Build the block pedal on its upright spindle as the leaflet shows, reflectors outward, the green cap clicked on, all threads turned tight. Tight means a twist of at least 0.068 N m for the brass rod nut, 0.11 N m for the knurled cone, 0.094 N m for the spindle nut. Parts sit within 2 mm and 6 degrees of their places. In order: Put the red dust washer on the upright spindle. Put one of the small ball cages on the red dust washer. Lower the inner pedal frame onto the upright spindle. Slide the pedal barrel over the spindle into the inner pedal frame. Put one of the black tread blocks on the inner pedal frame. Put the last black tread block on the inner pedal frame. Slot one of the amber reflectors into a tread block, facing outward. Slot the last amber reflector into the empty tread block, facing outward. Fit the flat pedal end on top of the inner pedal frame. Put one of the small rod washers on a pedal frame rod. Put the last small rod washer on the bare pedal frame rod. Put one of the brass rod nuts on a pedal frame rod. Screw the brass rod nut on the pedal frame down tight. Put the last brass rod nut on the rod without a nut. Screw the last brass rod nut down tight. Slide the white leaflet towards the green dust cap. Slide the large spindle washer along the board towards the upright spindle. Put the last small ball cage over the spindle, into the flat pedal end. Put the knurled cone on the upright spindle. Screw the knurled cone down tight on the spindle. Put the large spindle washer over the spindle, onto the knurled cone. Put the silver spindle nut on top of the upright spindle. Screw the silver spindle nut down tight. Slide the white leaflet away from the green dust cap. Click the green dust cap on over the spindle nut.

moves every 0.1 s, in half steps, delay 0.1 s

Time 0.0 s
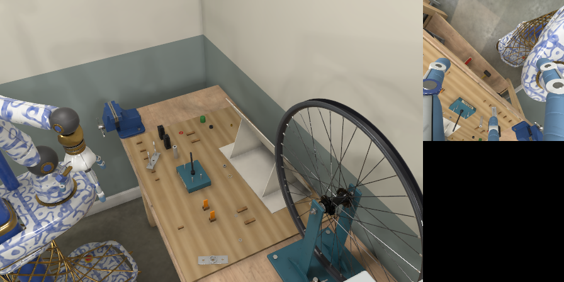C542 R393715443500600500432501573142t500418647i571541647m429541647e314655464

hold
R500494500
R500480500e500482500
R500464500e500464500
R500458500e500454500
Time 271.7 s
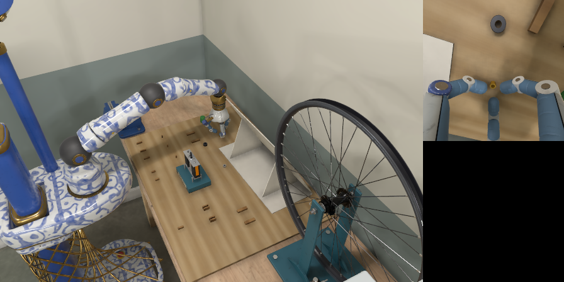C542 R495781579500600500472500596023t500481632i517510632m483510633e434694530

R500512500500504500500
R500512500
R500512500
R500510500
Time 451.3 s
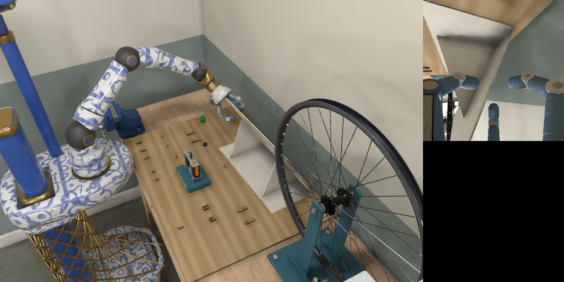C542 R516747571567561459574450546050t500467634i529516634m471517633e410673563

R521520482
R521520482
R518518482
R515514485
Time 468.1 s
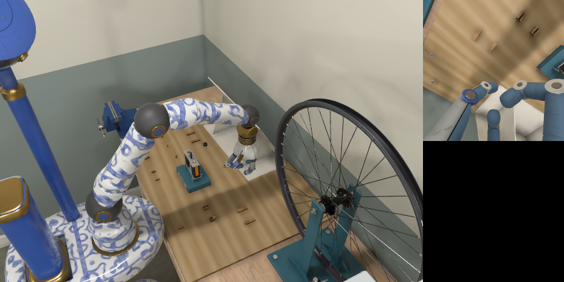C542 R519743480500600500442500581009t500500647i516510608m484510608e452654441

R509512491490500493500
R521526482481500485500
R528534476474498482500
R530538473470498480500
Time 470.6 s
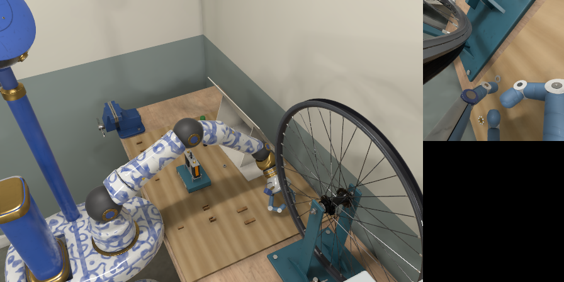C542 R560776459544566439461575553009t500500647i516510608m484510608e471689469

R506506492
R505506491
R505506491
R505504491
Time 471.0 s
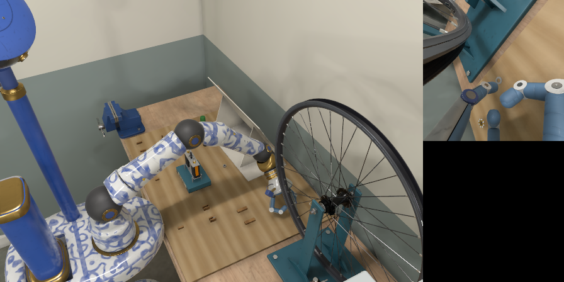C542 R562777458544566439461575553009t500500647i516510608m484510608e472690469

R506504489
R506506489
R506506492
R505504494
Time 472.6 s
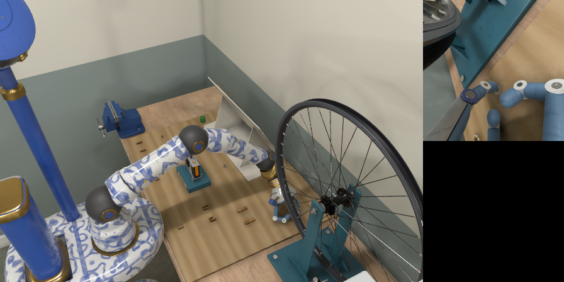C542 R564783453544566439462575553010t500498647i516510608m484510608e475695468

Rt500502499
hold
Rt500502499
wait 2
Rt500502499
hold
R496502503
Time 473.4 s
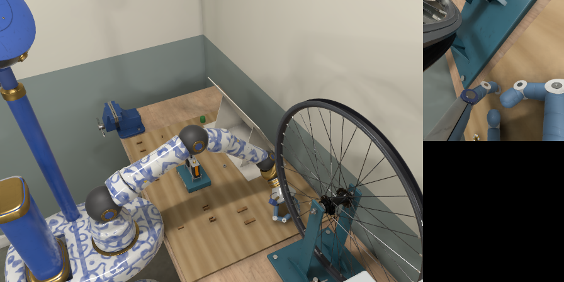C542 R564783453544566439461575553009t500500647i516510608m484510608e475695468

R488502510
R482502518
R477502522
R474502525t500503499
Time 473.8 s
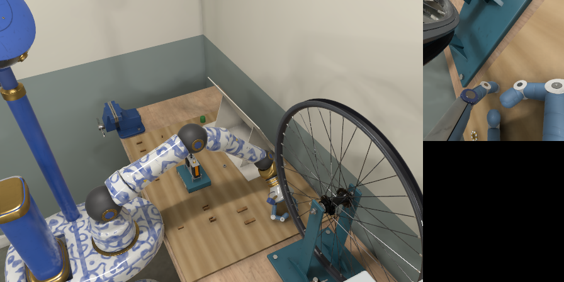C542 R562783455544566439461575553010t500499647i516510608m484510608e474694469

R472502528
R468502531t500503498
R468502531
R469502529
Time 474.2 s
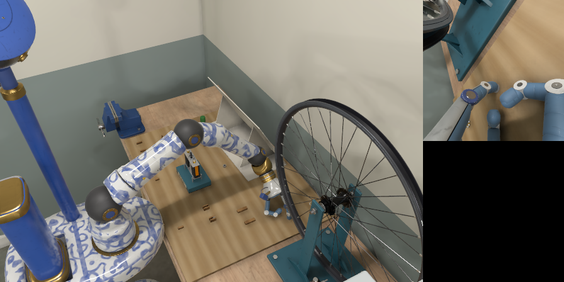C542 R556783462544566439461576553009t500499647i516510608m484510608e470691473

R471502530
R471502530
R468502531
R468502531t500504498
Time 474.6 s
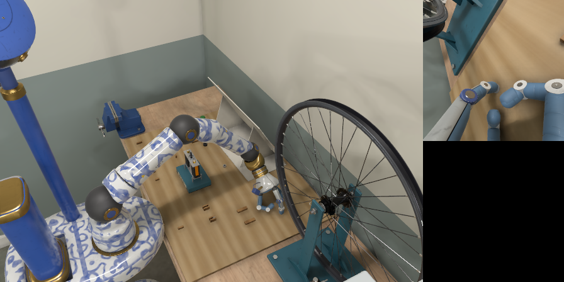C542 R550783467544566439461575553009t500499647i516510608m484510608e468690476

R468502531
R468502531
R468502531
R468502531t500505498
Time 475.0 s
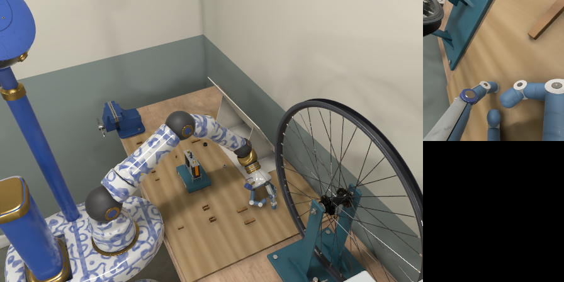C542 R544783473544566439461575553010t500499647i516510608m484510608e464688479

R471502530
R471502530
R469502529
R472502528t500506497
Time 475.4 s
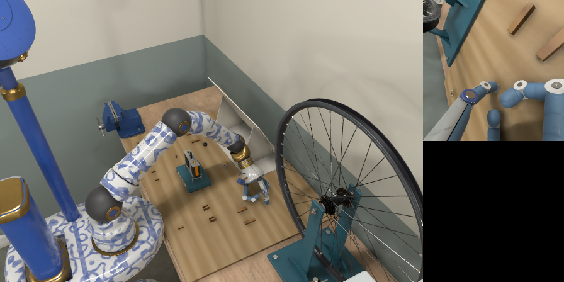C542 R536783480544566439461575553010t500499647i516510608m484510608e460687482

R475502525
R480502521500500500500
R483504516t500505497
R490504511
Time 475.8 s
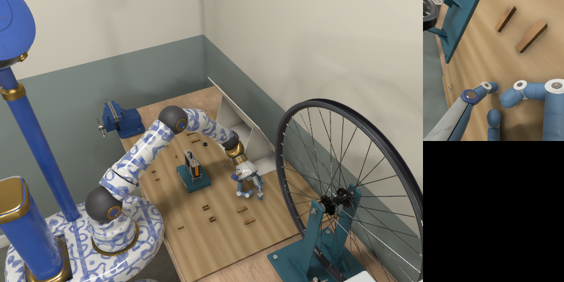C542 R532783484544565439462576553009t500500647i516510608m484510608e458687485

hold
hold
hold
R511490501
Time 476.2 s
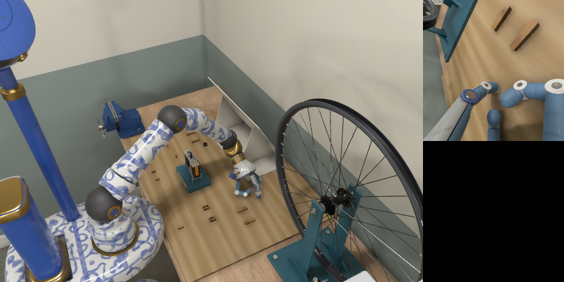C542 R531783485544565439462576553009t500500647i516510608m484510608e458687485

R522478500502496501500
R535480498503488504500t500502498
R542488497504478505500t500497501
R545496496506472505500t500496502
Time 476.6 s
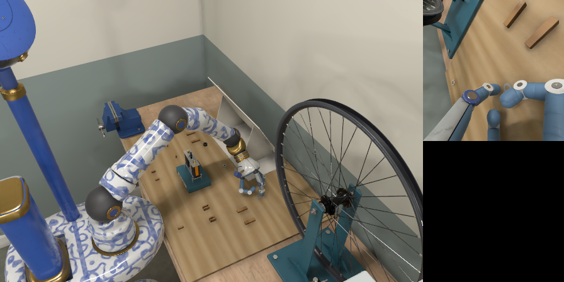C542 R537780485548567444455574551012t500504644i516510608m484510608e459685482

R543498495506470505500
R544498494504470505500
R545498492504470502500t500499501
R544498489502470501500
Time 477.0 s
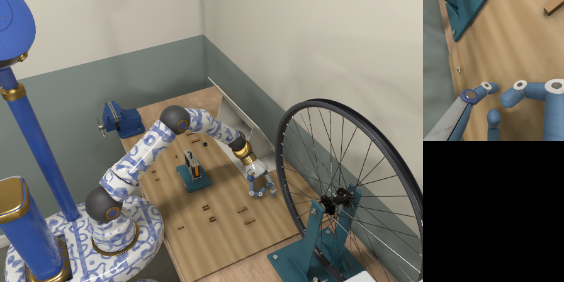C542 R546780485555570455444571543010t500501646i516510608m484510608e461683478

R544496489502470501500
R549496489503474499500
R555498490503480499500
R563498488
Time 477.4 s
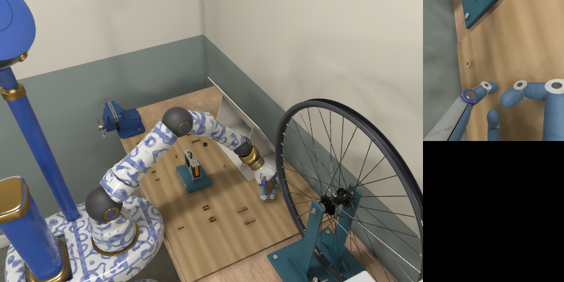C542 R556779483562571467437570532009t500500647i516510608m484510608e464681473

R570496487501496498500
R572496488
R569496489
R557496491
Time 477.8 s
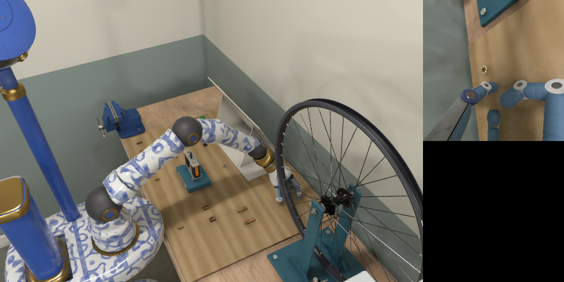C542 R571779481563571469436570531009t500500647i516510608m484510608e471687469

R541498495
R522498496
hold
hold
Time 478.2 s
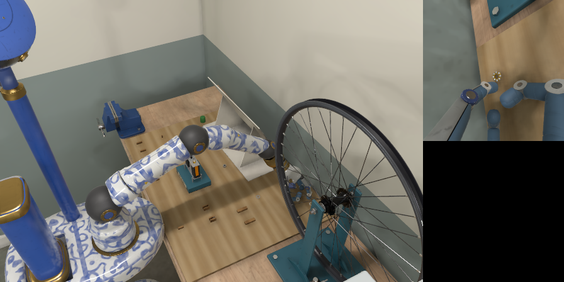C542 R578778479563571469436570531009t500500647i516510608m484510608e476693466

hold
R503500499
R505500496
R508502493
R509502491
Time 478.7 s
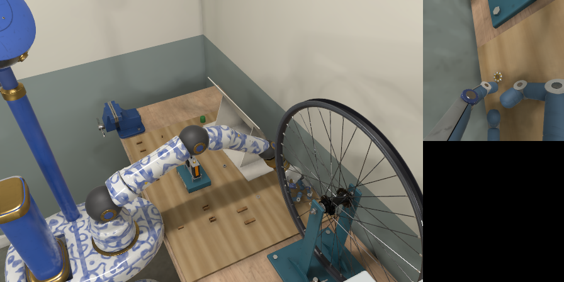C542 R579778479564571470436571531009t500500647i516510608m484510608e476694466

R508502493
R508500493
R508500493
R507502490
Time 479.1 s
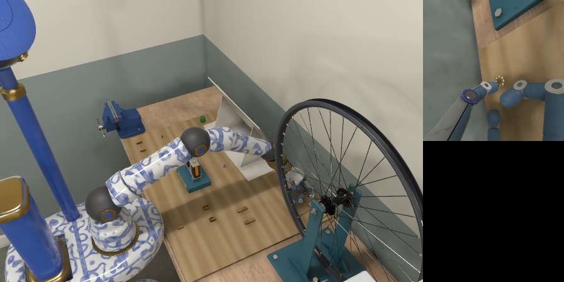C542 R581779477564571470436571531009t500500647i516510608m484510608e477695465

R507504490
R508504493
R508504493
R507504495
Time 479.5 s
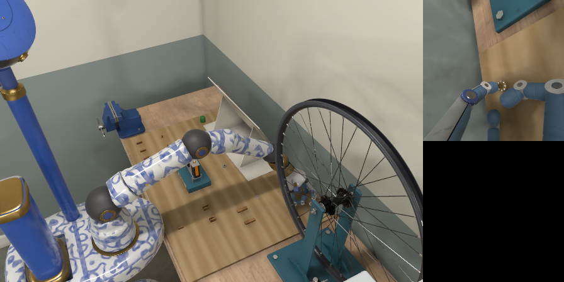C542 R582780475564571470436571531009t500500647i516510608m484510608e478697463

R505508496
R501510498
R501512498
R500512500
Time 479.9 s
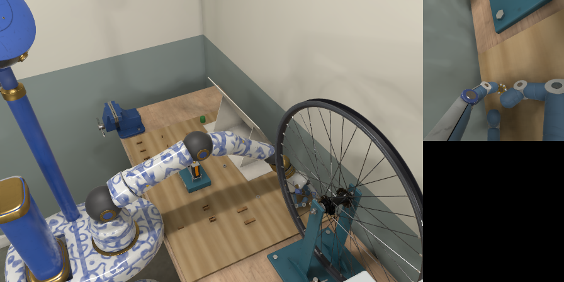C542 R583781475564571470436571531009t500500647i516510608m484510608e479698463

R500512500
R500500500
hold
hold
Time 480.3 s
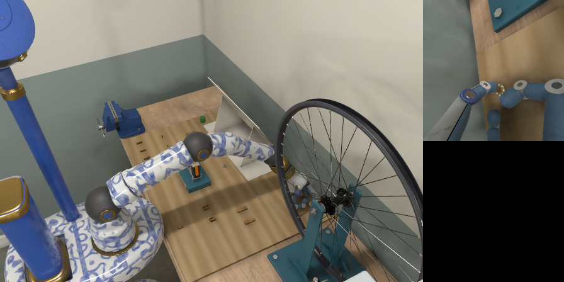C542 R583782475564571470436571531010t500499647i516510608m484510608e479698463

R500500500t500501499
hold
hold
hold
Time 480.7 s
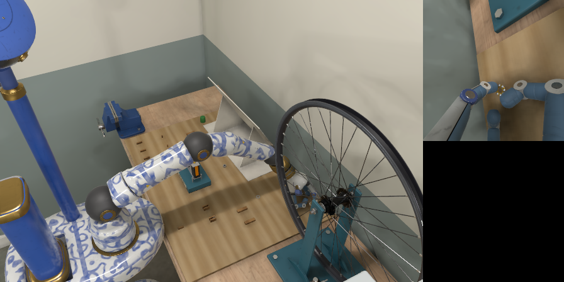C542 R583782474564571470436571531009t500500647i516510608m484510608e479698463

Rt500501500
R497502501
R491502504t500502500
R483502507
R477502510
R469504511t500503498
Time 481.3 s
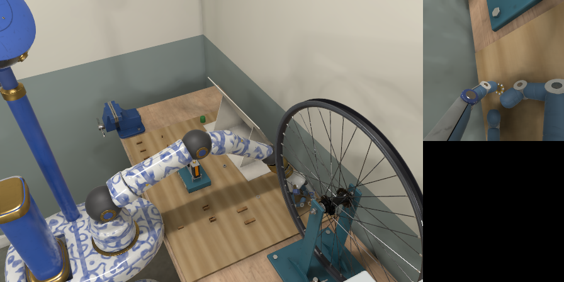C542 R581782476564571470436571531010t500499648i516510608m484510608e478697464

R465502515
R462502516t500504497
R462502516
R463504514t500504498
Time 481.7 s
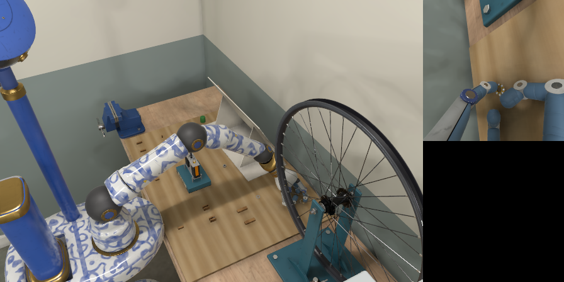C542 R574782479564570470437571531010t500499647i516510608m484510608e474692468

R462502516
R460502515
R460502515t500504498
R462504516
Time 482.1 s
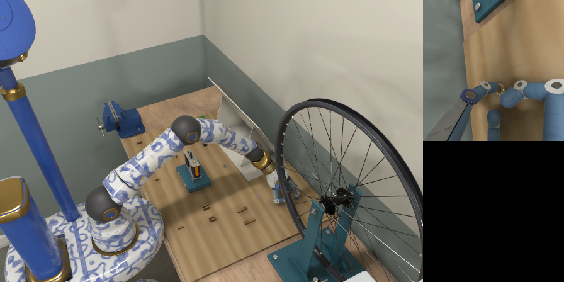C542 R566782482564570470437571531009t500500647i516510608m484510608e470688471

R462504516
R461502518
R462502516
R462502516t500504498
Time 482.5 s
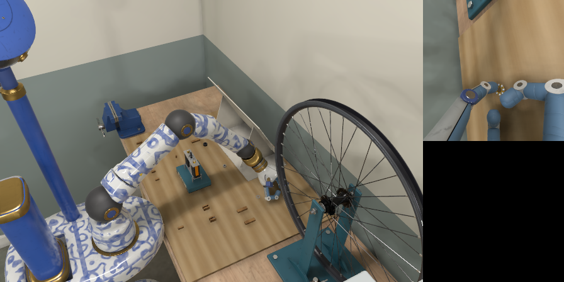C542 R558782486564570470436571531009t500500647i516510608m484510608e465684474

R460502515
R460504515
R462504516
R465502515
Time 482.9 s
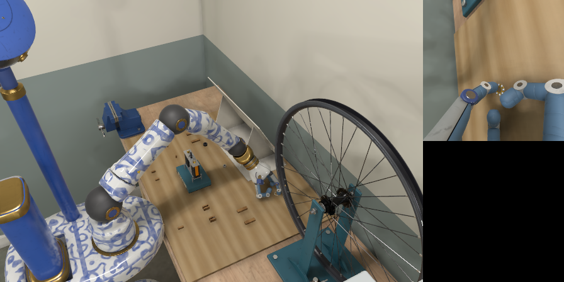C542 R549782489564570470437571531009t500500647i516510608m484510608e460681478

R468502515
R473502513
R479504509
R485504508
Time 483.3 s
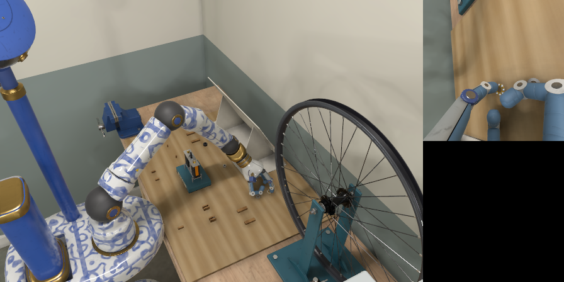C542 R543782492564571470436571531009t500500647i516510608m484510608e456679480

R492502503
R496502500
hold
hold
R500486500504500509500t500505497
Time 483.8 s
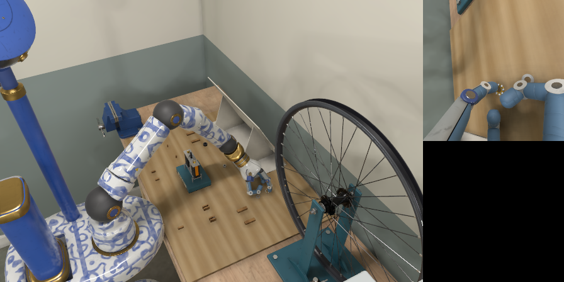C542 R542782493564571470436571531009t500500647i516510608m484510608e456679480

R496470498509500518500
R486454488515502535500t500502499
R472446481523502551500t500497502
R471448478529500561500t500496502
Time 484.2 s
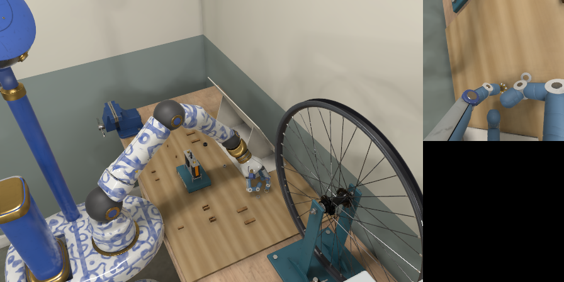C542 R540777492554580474428560535012t500504644i516510608m484510608e458673471

R479462484531500561500
R511482501528500555500
R539498516524500549500
R543506518517500536500
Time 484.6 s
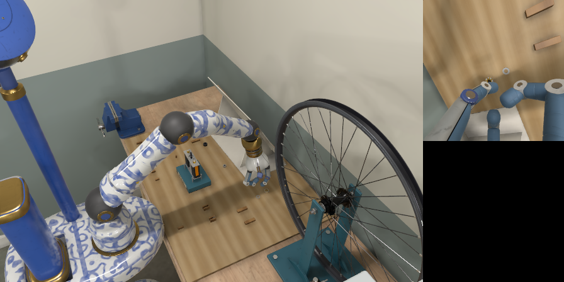C542 R537770490514599493411516543009t500500646i516510608m484510608e472676449

R530506511511500522500
R513502505506500510500
R505502503
hold
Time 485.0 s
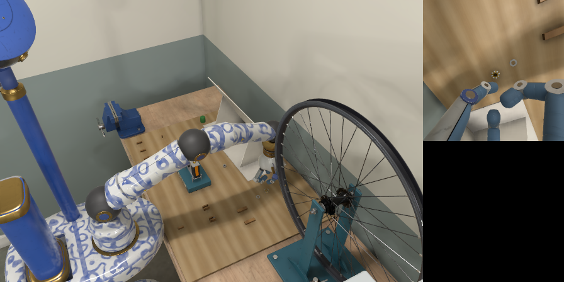C542 R542770493499600500410500543009t500500646i516510608m484510608e478684449

hold
Rt500499501m499500501
Rt500488505i503502511m497502511
Rt500462509i518510531m482510531
Rt500440505i540523538m460523538
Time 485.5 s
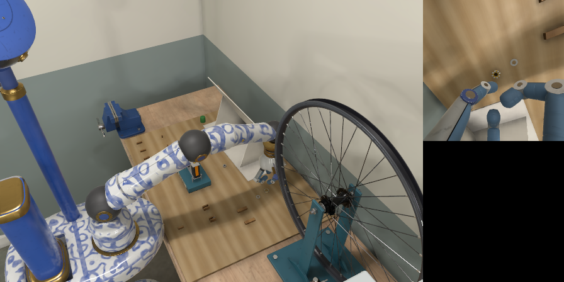C542 R542771493499600500410499543012t500497648i517510611m483510611e478685449

Rt500436497i549528526m451528526
Ri535520509m465520509
Rt500475493i520511499m480511499
hold
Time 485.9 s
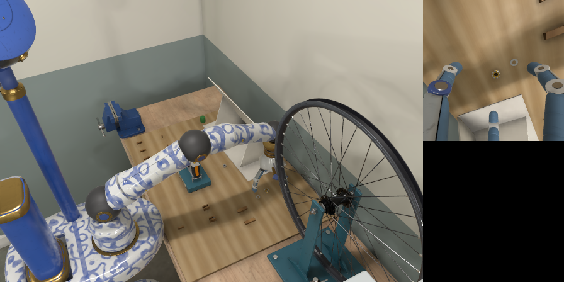C542 R542771493499600500410499543134t500426650i565538648m435538648e478685449

hold
R494504499500512500500t500502499i498499500m502499500
R489512499500524500500t500508499i492496500m508496500
R491524500500532500500t500512500i490495500m510495500
